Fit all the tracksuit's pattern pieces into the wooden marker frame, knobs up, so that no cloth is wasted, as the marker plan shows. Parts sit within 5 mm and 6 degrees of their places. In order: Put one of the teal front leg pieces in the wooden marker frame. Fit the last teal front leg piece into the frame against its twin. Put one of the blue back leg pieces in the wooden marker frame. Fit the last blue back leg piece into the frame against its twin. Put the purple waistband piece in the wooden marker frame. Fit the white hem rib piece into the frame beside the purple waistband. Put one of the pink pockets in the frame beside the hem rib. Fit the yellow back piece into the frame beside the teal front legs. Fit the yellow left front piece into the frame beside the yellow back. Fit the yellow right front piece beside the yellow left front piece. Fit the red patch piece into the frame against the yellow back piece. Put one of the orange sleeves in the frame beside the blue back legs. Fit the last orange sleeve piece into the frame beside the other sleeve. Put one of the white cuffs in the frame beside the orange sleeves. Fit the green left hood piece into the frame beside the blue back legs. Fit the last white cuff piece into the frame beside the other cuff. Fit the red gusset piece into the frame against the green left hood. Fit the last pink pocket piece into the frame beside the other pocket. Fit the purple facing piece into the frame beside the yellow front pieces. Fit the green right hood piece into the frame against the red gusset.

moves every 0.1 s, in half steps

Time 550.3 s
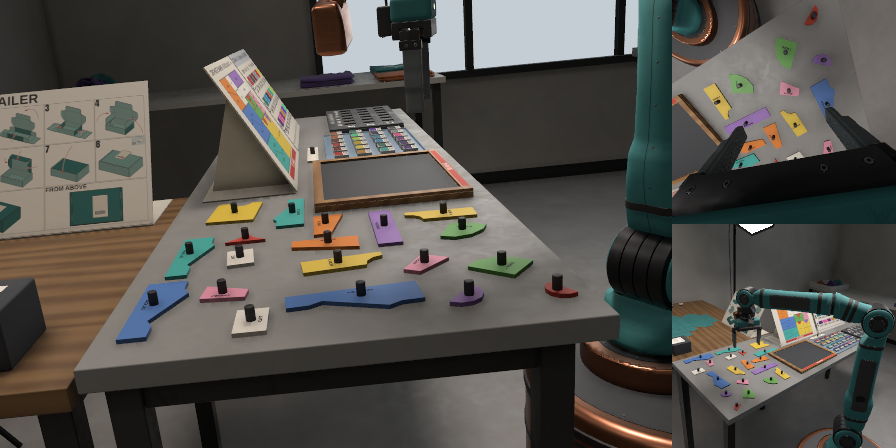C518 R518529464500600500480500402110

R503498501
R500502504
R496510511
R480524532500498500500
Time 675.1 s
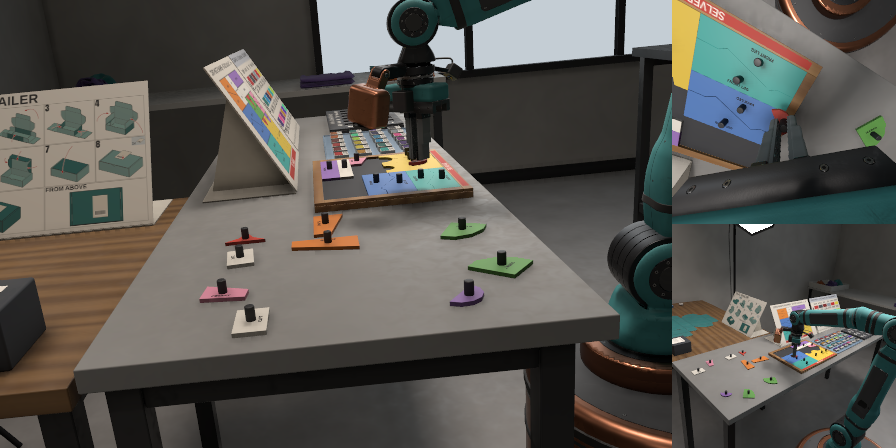C518 R525564547500600499571499430011

R463500668503424501500
R466500669503426501500
R465500663503428501500
R469504652504432500500
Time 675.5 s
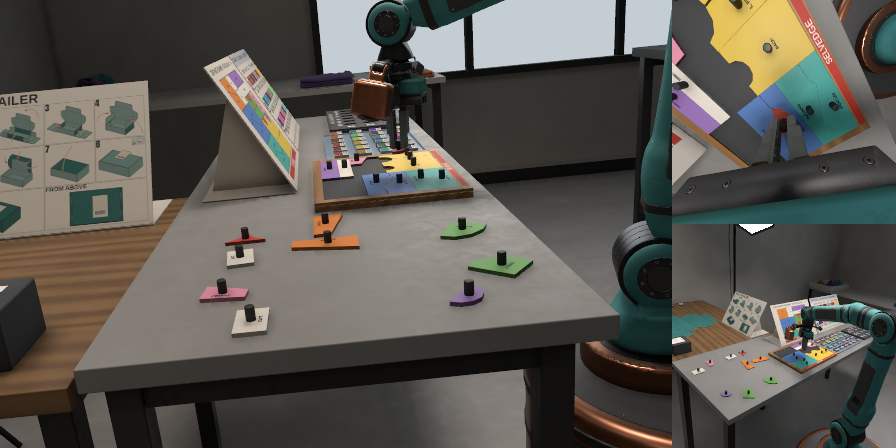C518 R518564575500600498595500468011

R474510621504444500500
R481518589504460498500
R491524551502478499500
R496526524
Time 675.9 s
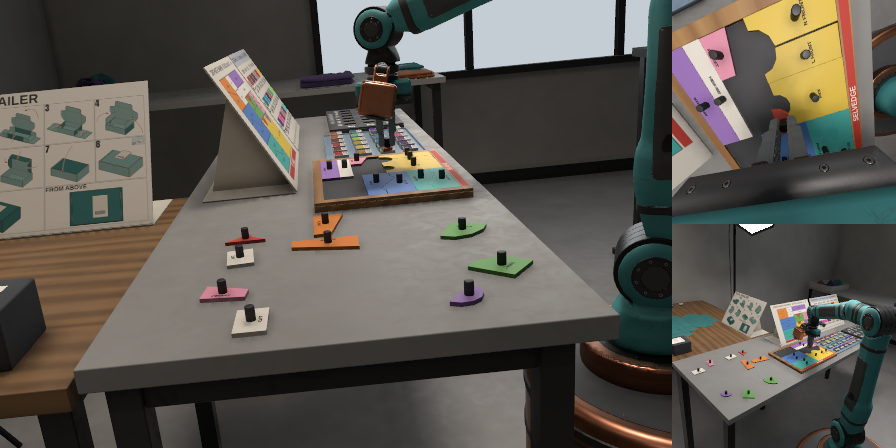C518 R515566593500600500600500494011

R499522507
R500516500
R500510500
hold
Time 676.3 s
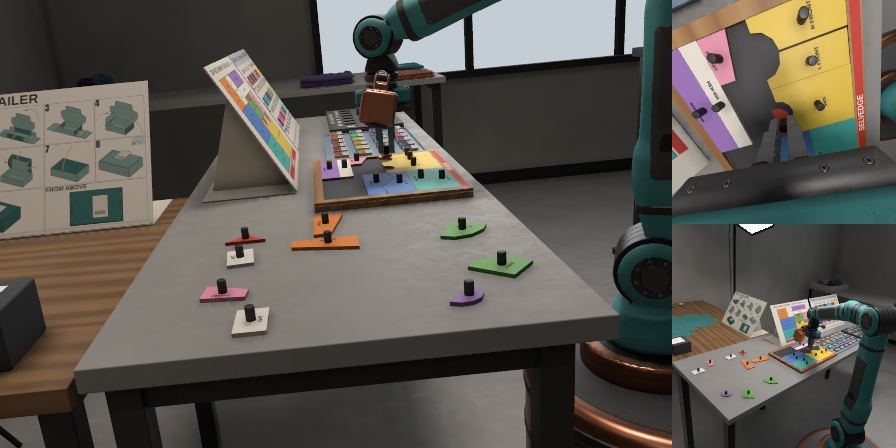C518 R514570594500600500600500496011

R502502499
hold
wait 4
R501496497
hold
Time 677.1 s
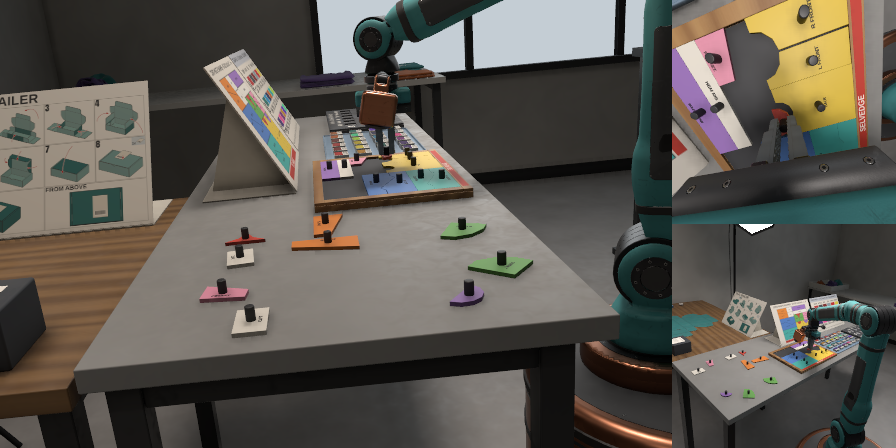C518 R514570594500600500600500495011

hold
R501498497500498500500
hold
hold
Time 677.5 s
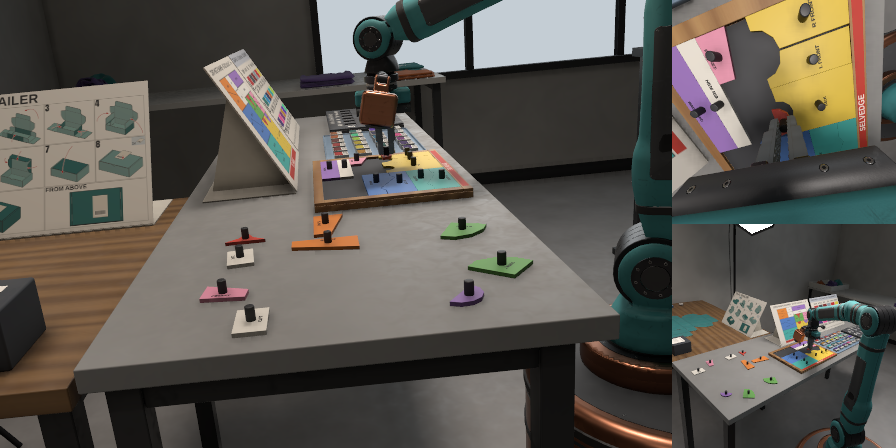C518 R514570593500600500600500496011

R502498499
R502498499500500500505
R502504499
R502512499
R502518499
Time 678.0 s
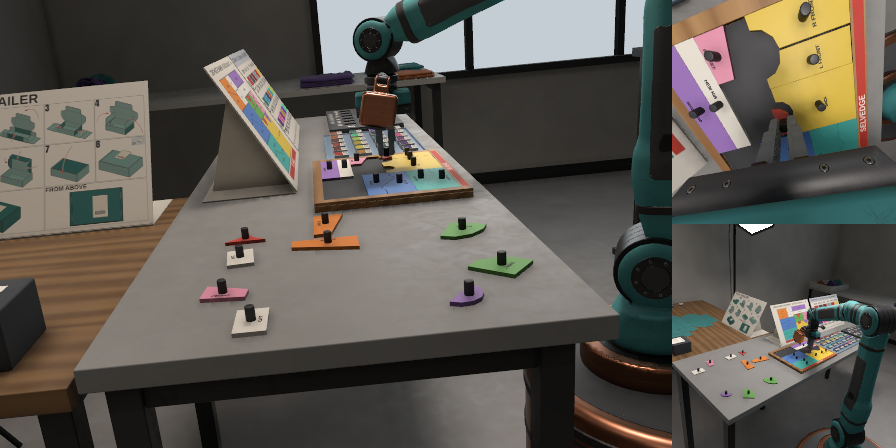C518 R514571593500600500600500496011

R502518499
R502512499
R502508499
hold
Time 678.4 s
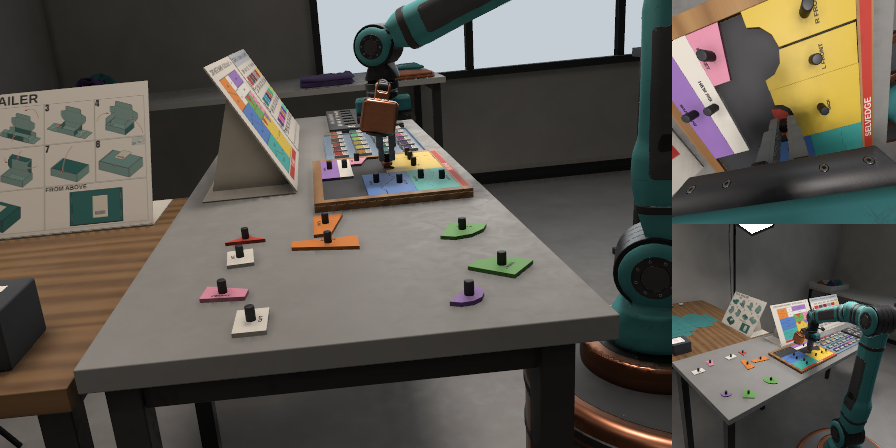C518 R514574593500600500600500496011

hold
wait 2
R503500501
R503502501
R503508501
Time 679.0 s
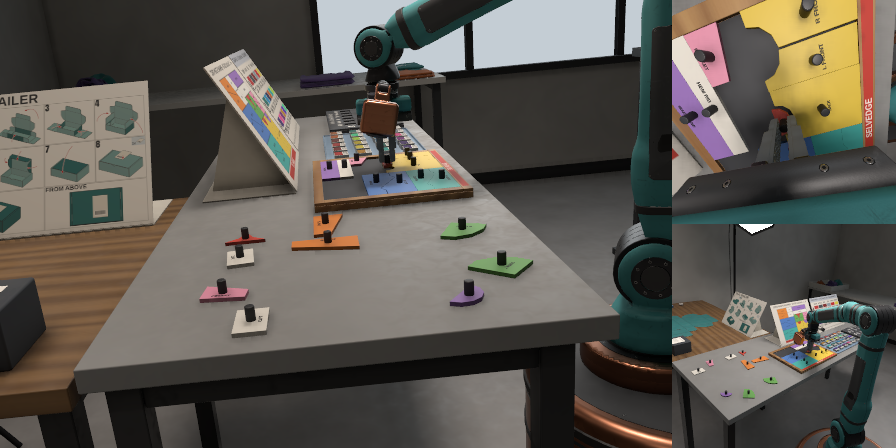C518 R514575593500600500600500496011

R504510498
R506510499
R509508500
hold
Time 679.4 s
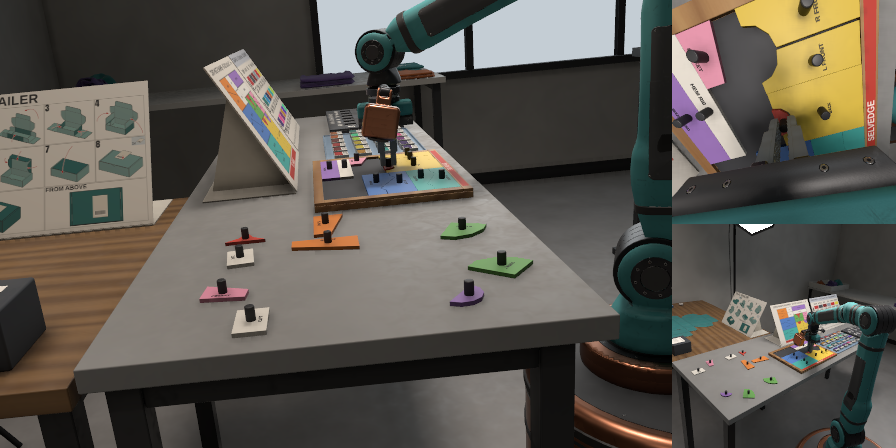C518 R515577593500600500600500496011

R504502500
hold
R502500499
hold
hold
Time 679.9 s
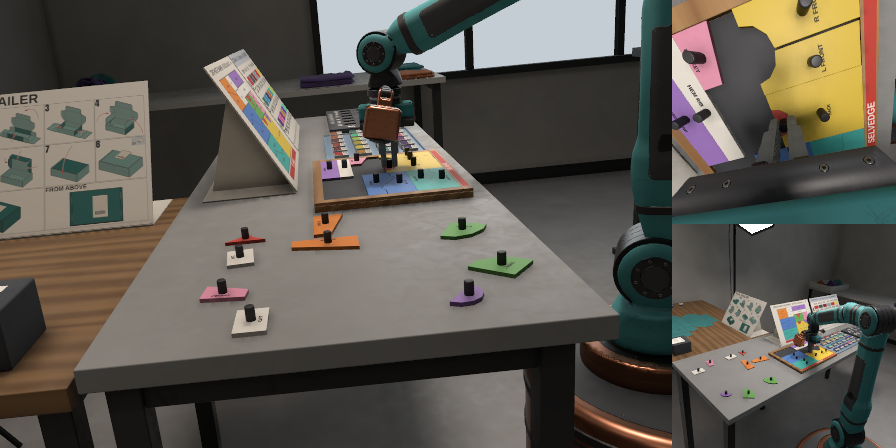C518 R515577594500600500600500496011

R502500499500502500511
hold
hold
hold
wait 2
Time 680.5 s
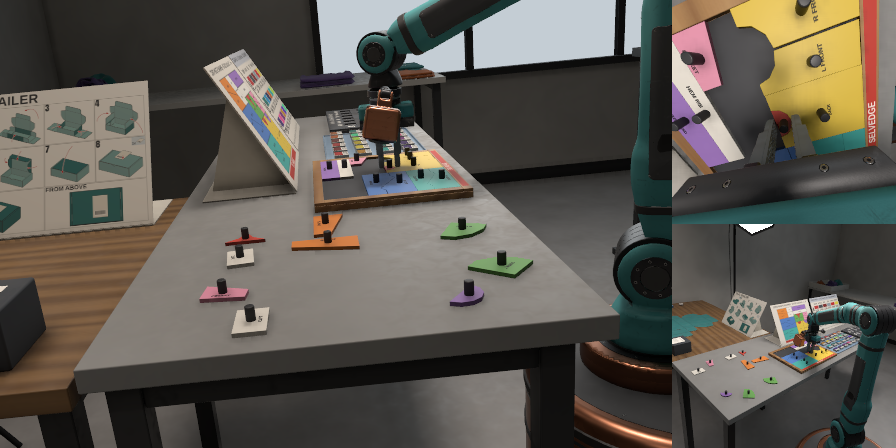C518 R515577594500600500600500495022

R502484499
R501470497
R499452489
R495444476
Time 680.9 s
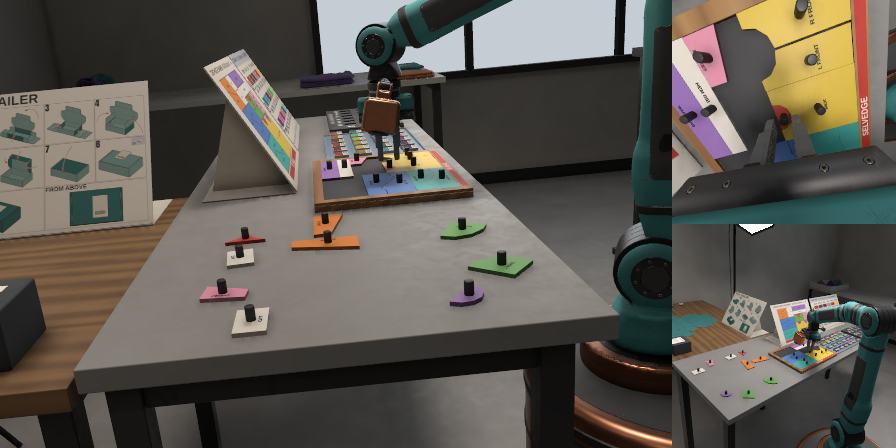C518 R515572593500600500600500495022

R486450447
R475464416501498502500
R465480386
R459490364
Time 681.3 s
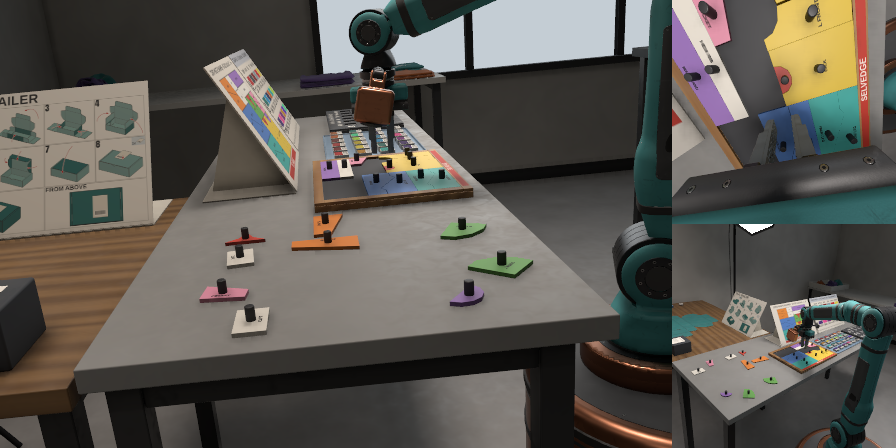C518 R511567578500600501600500496022

R454496353
R454498349
R453498347
R453498347
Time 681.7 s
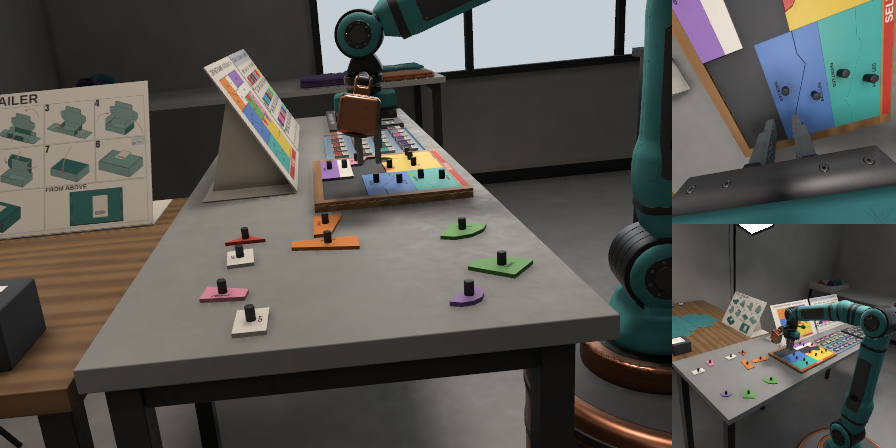C518 R503566552500600501600500496022

R453500347497498499500
R453500347
R453500347
R453498347
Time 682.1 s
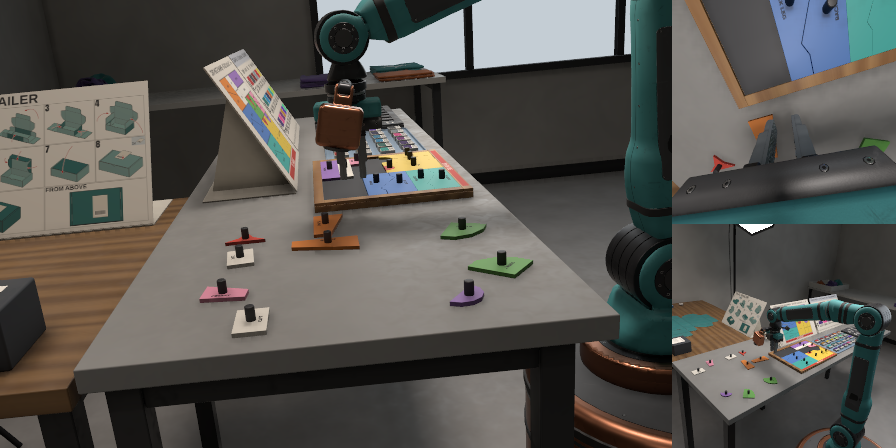C518 R495566526500600501600500497022

R453500347
R454504349498498501500
R458512361
R463520376
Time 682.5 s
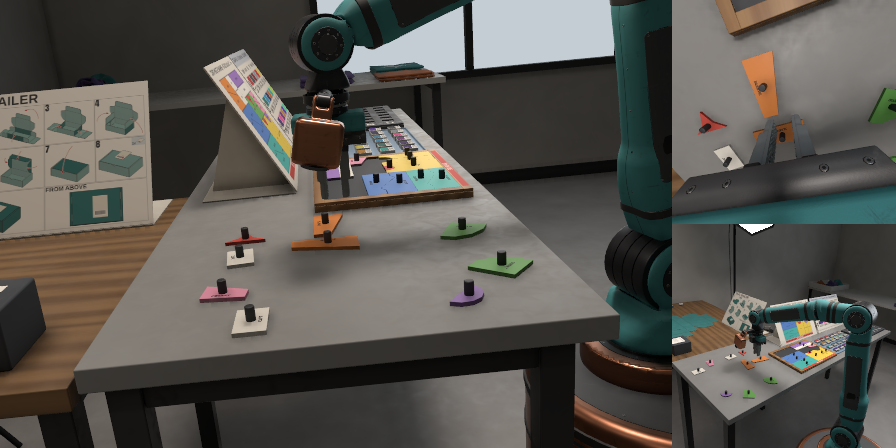C518 R487568501500600501600500498022

R473524407
R481526438
R492522469
R497518488
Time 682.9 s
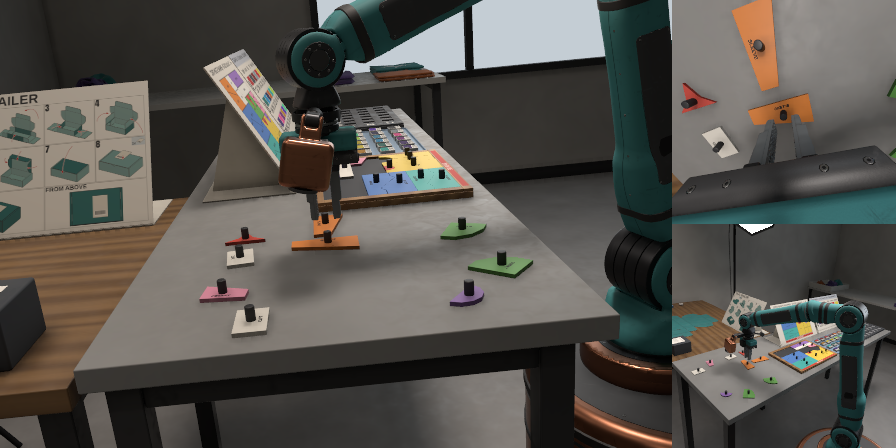C518 R484572490500600501600500498022

R501512497
R501506502
hold
hold
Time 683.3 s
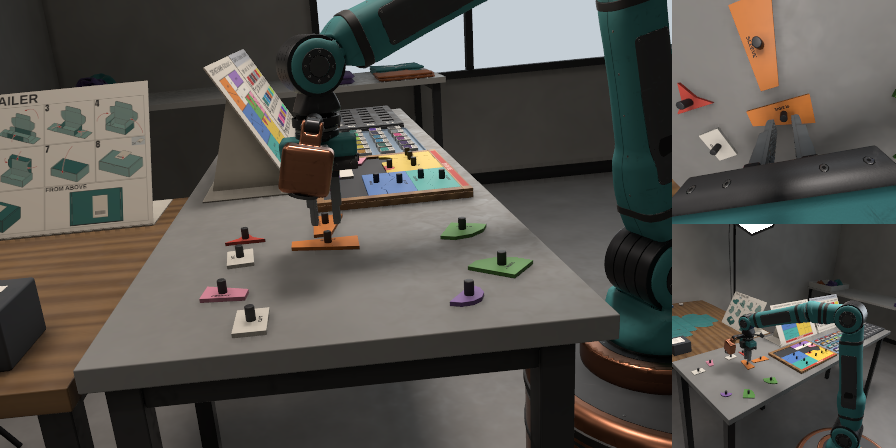C518 R483574490500600500600500498022

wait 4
R504496503
hold
hold
hold
R501508502
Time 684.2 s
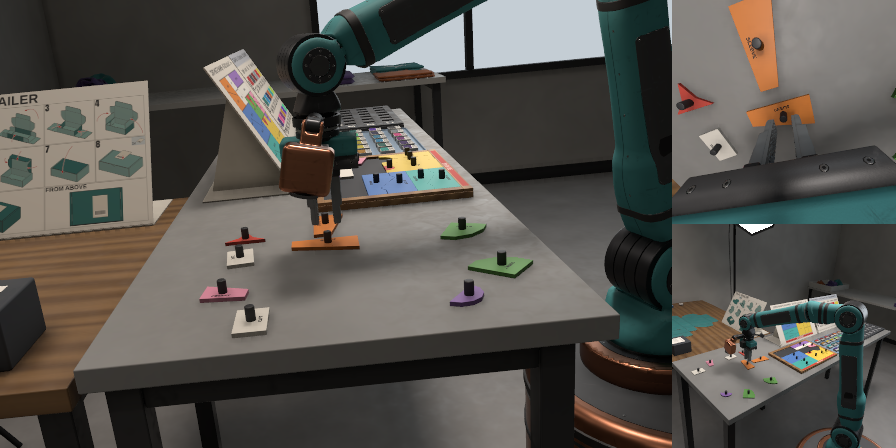C518 R484574490500600500600500498022

R504520503
R504530503
R504532503
R503524501
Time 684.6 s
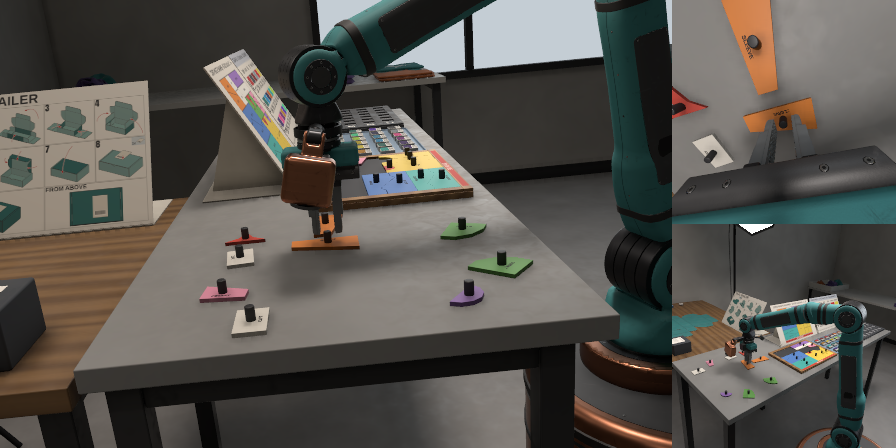C518 R484578491500600500600500498022

R501516502
hold
hold
hold
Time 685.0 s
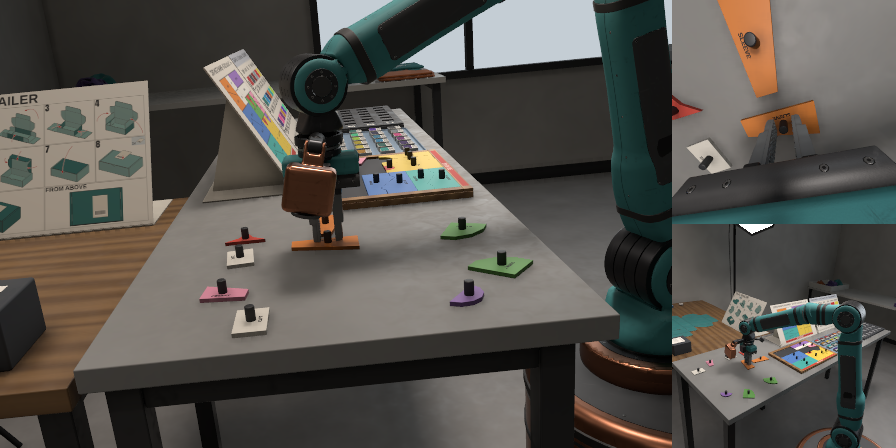C518 R484581491500600500600500498022

R503498501500500500478
hold
hold
hold
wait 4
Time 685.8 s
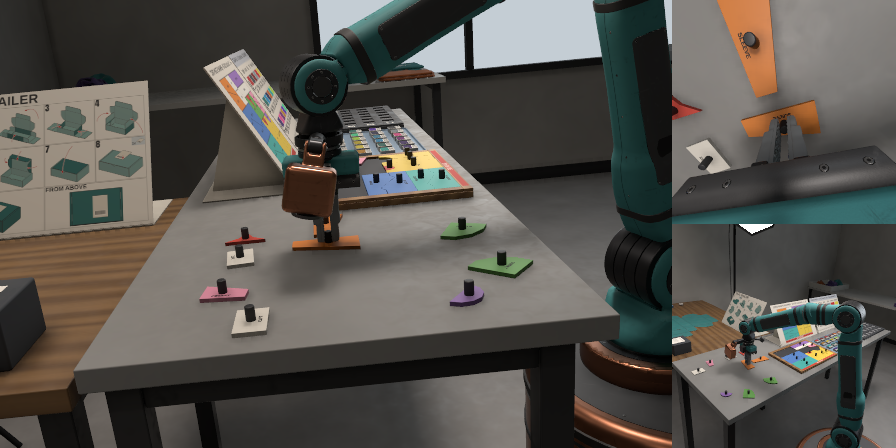C518 R484581491500600500600500498011

R501478502
R503456505500502500500
R506428517499512503500
R509412538499528503500
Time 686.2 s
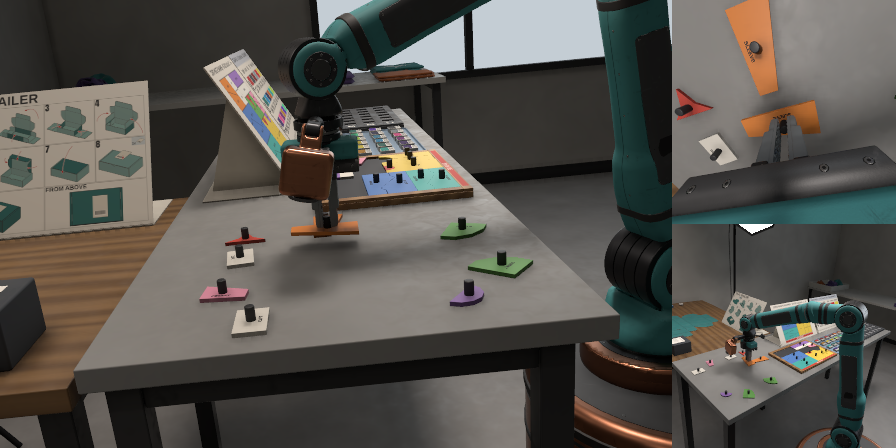C518 R484573492500600500600500494011

R518420574500554500500
R523442609500578500500
R528468637500598500500
R531484653500610500500
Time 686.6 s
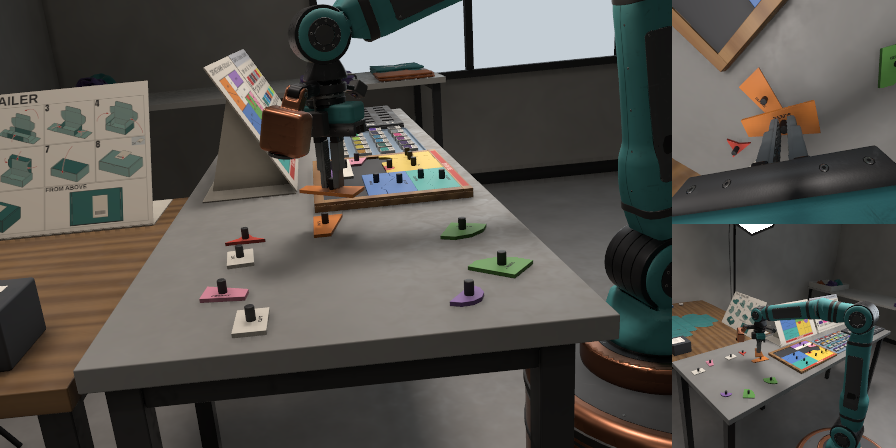C518 R487564511500600499586500449011

R535494661502616499500
R536498663502616499500
R536500658503612501500
R532504649503606501500
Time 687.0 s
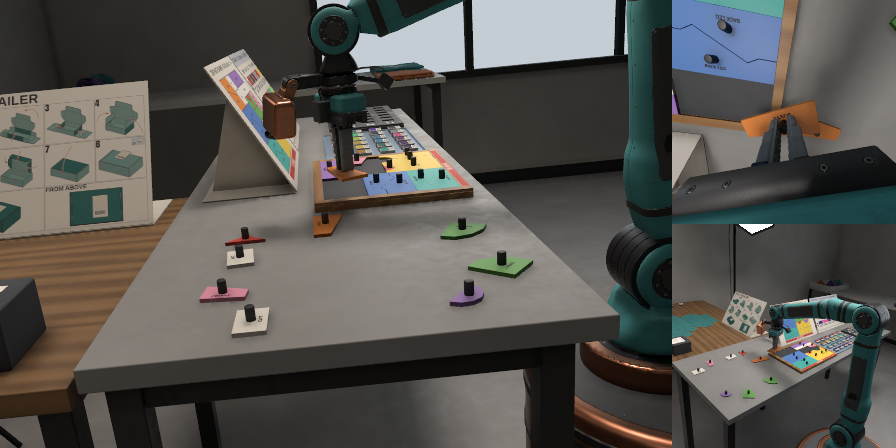C518 R493564538500600499534499406011

R526510619503586501500
R519518586502562499500
R513522549502534499500
R507524523502516499500
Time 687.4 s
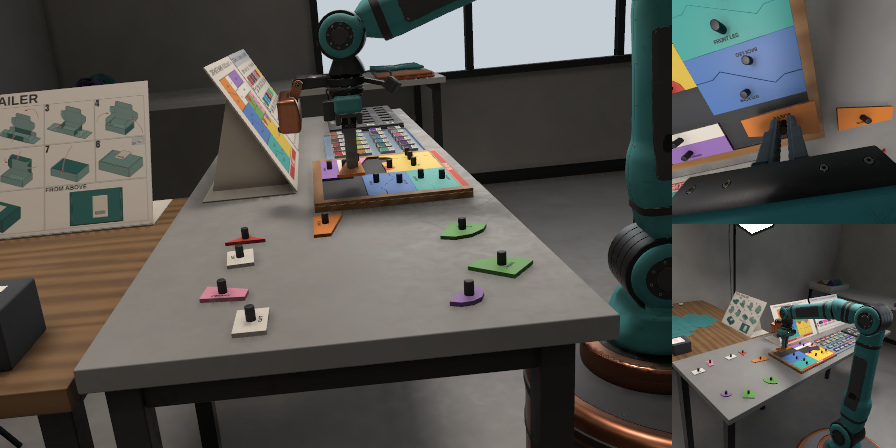C518 R496567552500600499499499400011

R503522507
R501516502
R500510500
hold
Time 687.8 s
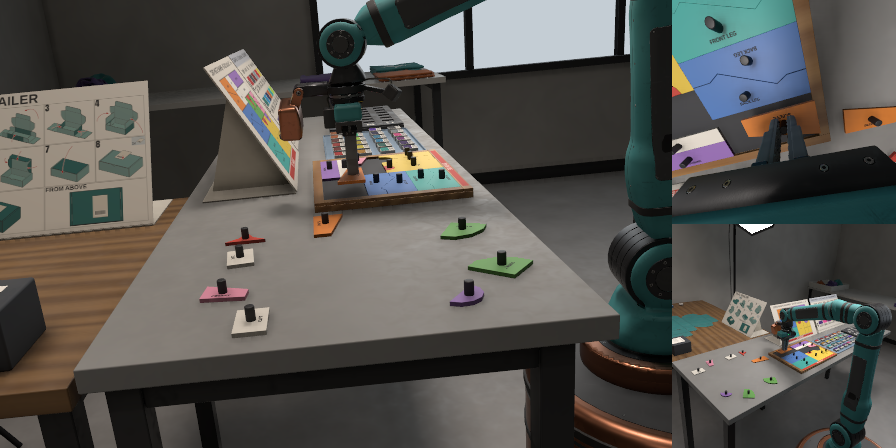C518 R496570553500600500498500400011

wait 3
R503498501
hold
R504498498
hold
R502498499
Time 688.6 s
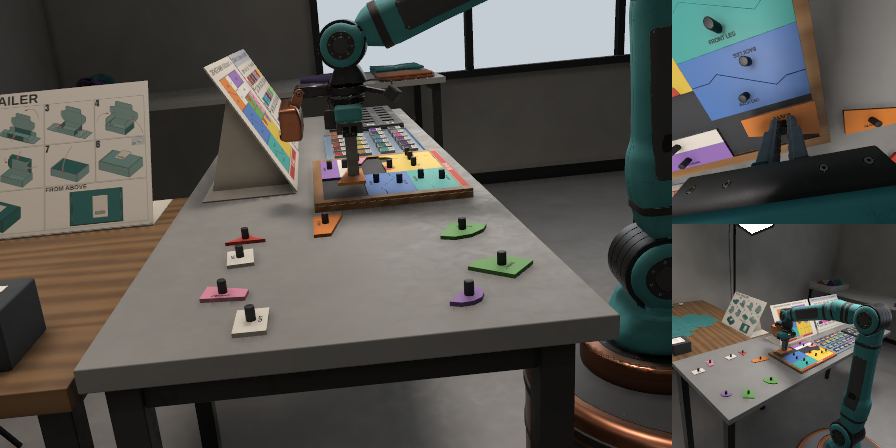C518 R496570553500600500498500400011

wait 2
R502508499500500500505
R504516498
R504524498
R503524501
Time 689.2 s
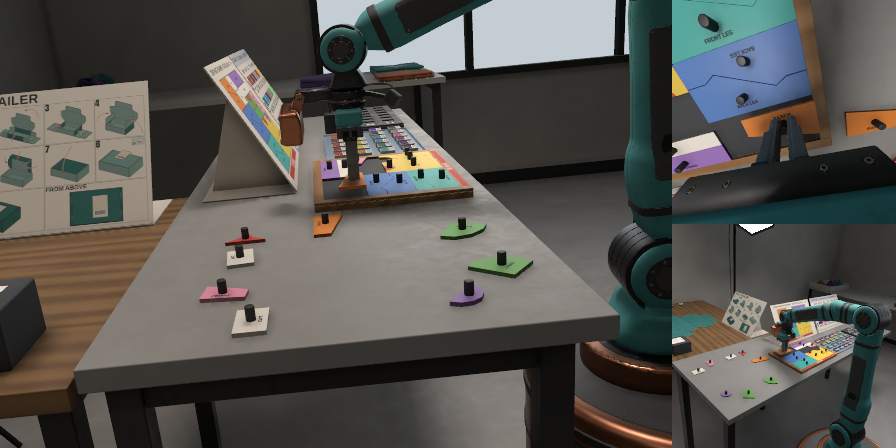C518 R496573552500600500498500400011

R503522501
R502516499
R504510498
R506506495
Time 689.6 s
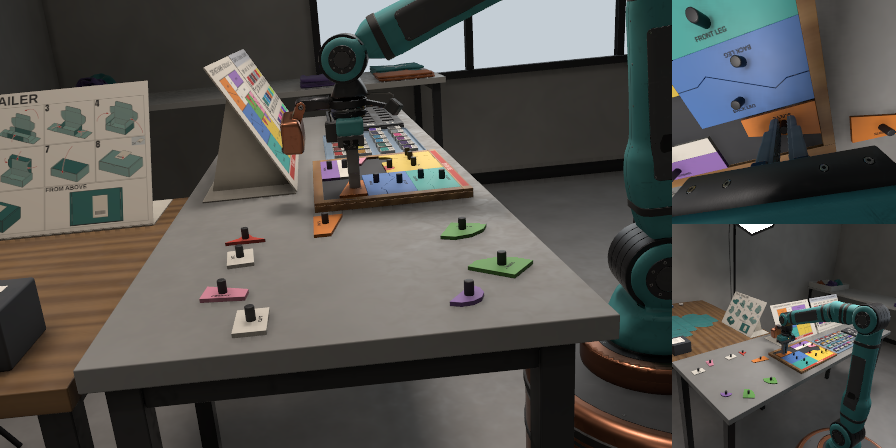C518 R496576552500600500498500400011

R507504497
R505504497
hold
hold
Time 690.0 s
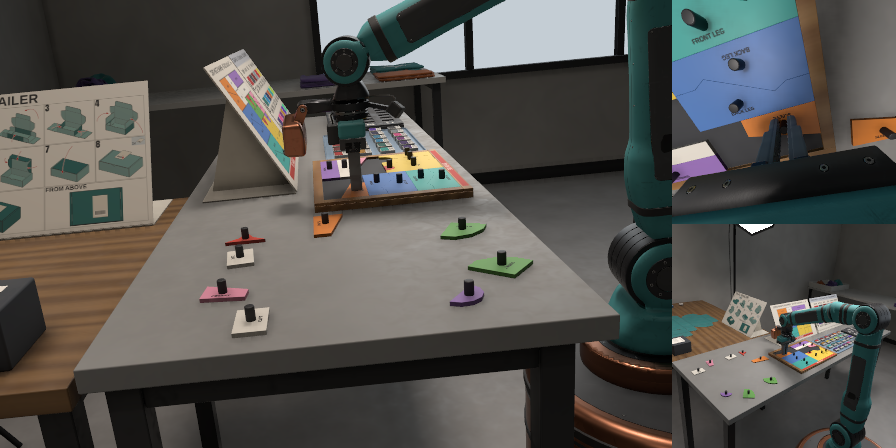C518 R497577552500600500498500400011

hold
R502500499500500500511
hold
hold
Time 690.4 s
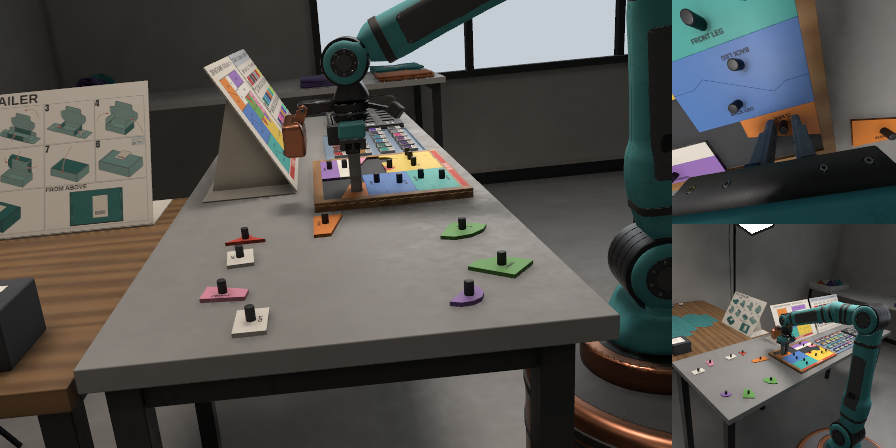C518 R497577552500600500498500400022

hold
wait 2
R502484499
R502470499
R498454492
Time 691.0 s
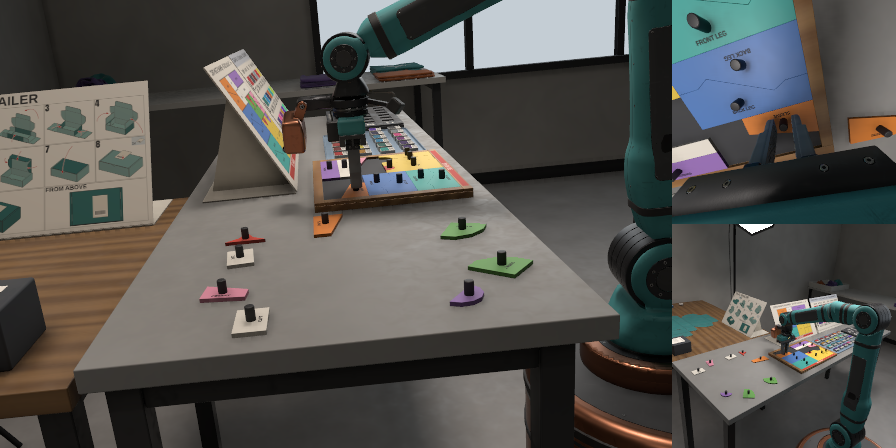C518 R497575552500600500498500400022

R492446479500498500500
R480450450500494500500
R468464420500488500500
R456480390500484500500
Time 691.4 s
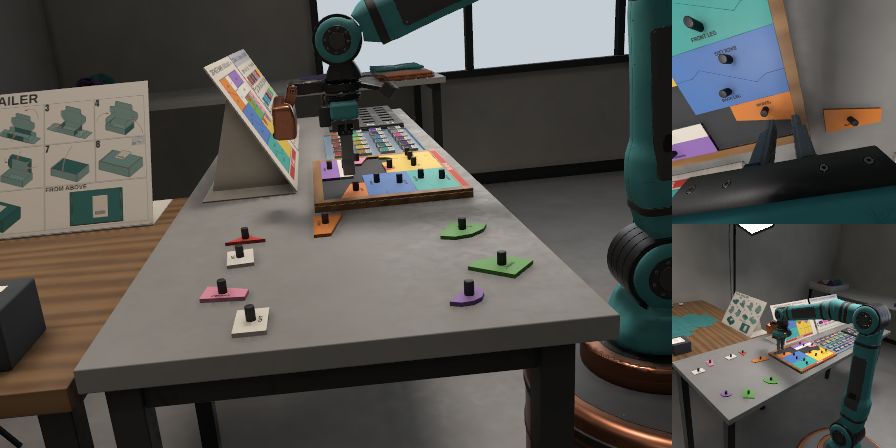C518 R493567542500600500503500400022

R449496371500482500500
R448508369500482500500
R454518380498484501500
R466524410498488501500
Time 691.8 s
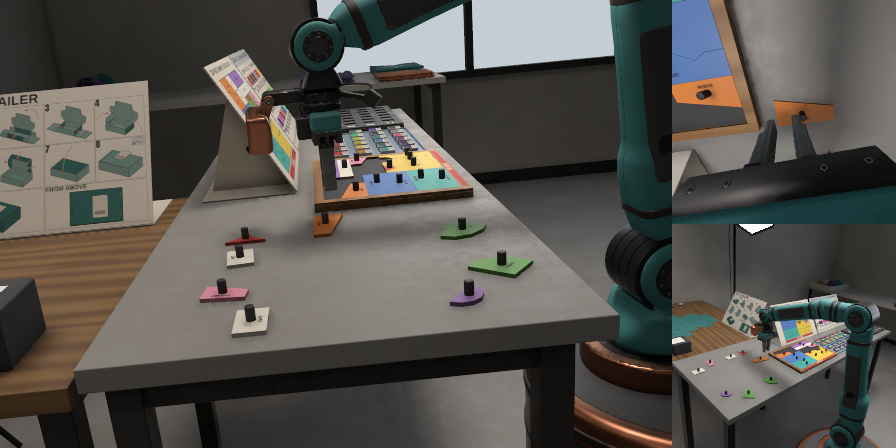C518 R484569521500600501513501401022

R479526442
R488522470
R497518488
R499512498
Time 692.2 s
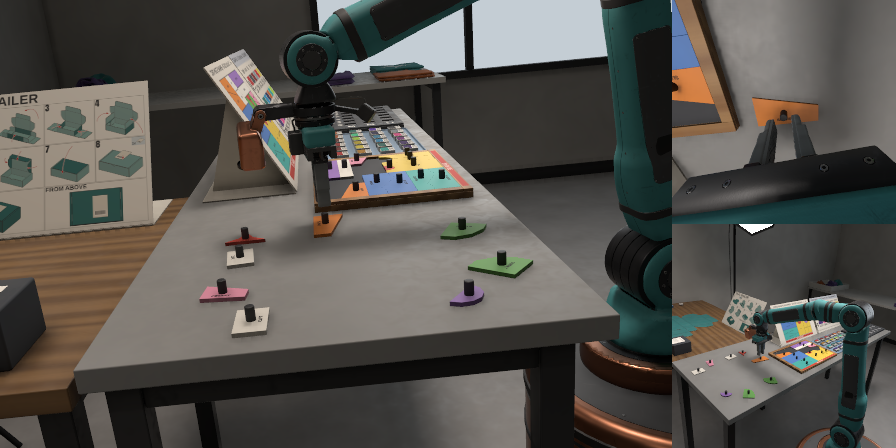C518 R482573515500600500515500401022

hold
hold
R503498501
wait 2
R504508503
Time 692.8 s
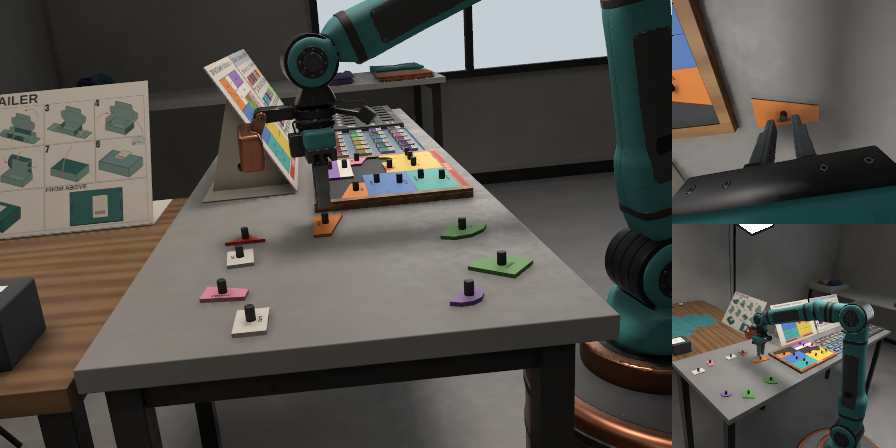C518 R482574515500600500515500401022

R504518503
R504528503
R503532501
R501526502
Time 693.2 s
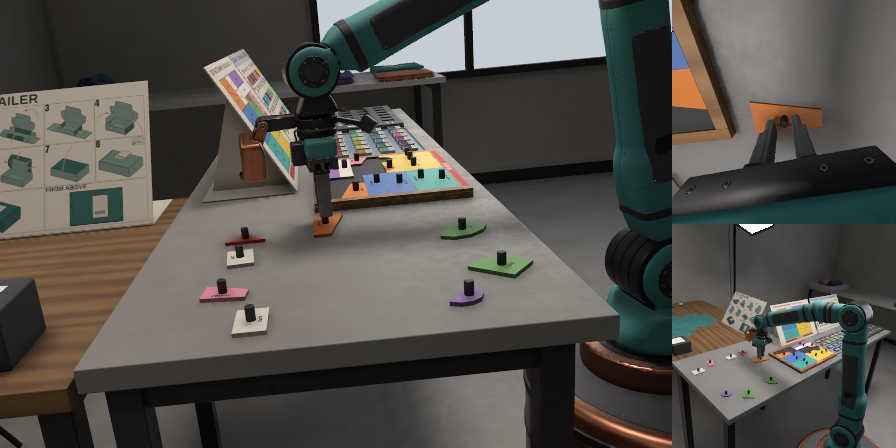C518 R482578516500600500515500401022

R501516502
hold
R503502501
hold
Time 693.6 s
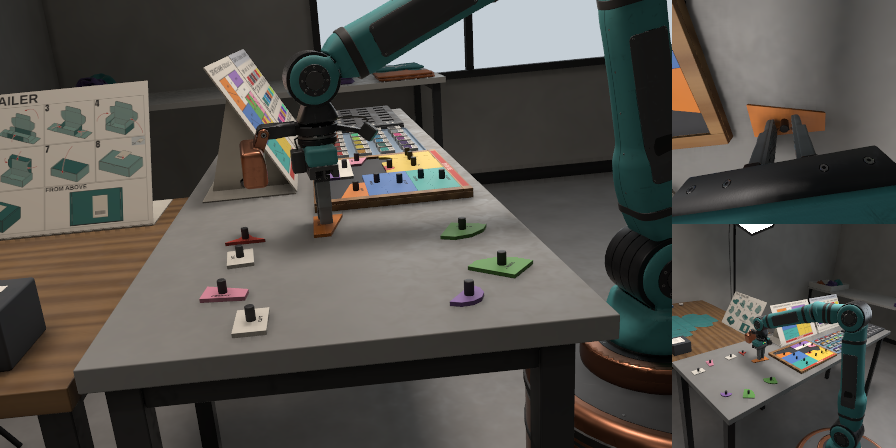C518 R482581516500600500515500401022

R503498501500498500478
hold
hold
hold
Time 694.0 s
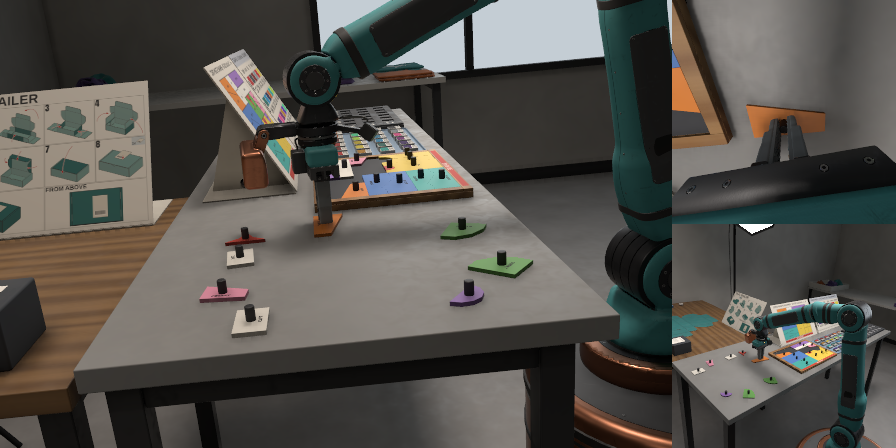C518 R482581516500600500516500401011

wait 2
R501478502
R502456504
R503428521
R508414545
